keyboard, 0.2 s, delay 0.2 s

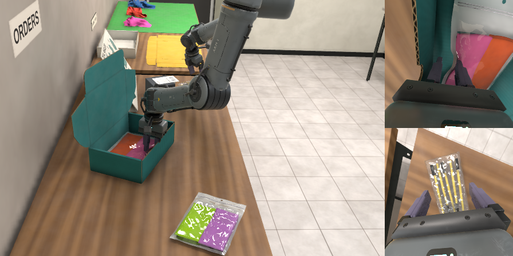R 68 798 1985, 25 95 17, 58 0 -82, 94. L -111 830 1304, -5 100 2, -94 -6 34, 33. Base. Camera 863, 2 49 87, 100 -5 0

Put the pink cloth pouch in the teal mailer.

L> r45 i2 j3
